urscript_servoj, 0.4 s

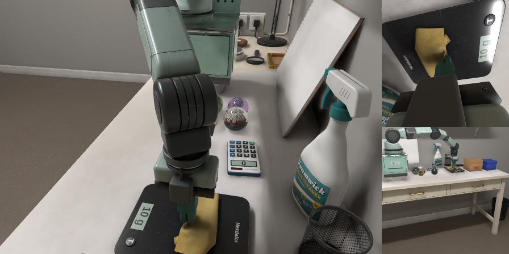R joints 2 81 37 51 -44 59 30, 632 101 38, 1 0 -100, 0 -100 0, 2. Camera 933 180 425, -82 -19 -54, -22 98 -2
servoj([0.0424, 1.4178, 0.6384, 0.8861, -0.7627, 1.0213, 0.5287])
rq_move(251)

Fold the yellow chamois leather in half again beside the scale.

servoj([0.0469, 1.3873, 0.6399, 0.9100, -0.7548, 1.0303, 0.5346])
rq_move(254)
